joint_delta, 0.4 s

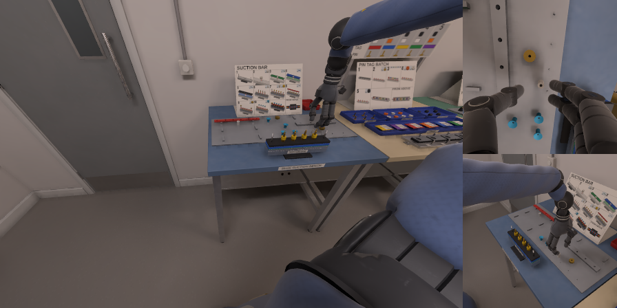R joints -4 129 -12 102 -65 34 -51, 554 -750 68, -1 0 -100, -93 38 1, 46, tips 0 -42 177, 15 27 178, -15 27 179. Torso joints 458. Base. Camera 129 -48 427, 69 -36 -63, -47 -88 0

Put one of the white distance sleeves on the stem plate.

R498490498506508483507475t500516499i500492499m500492499 B500500500
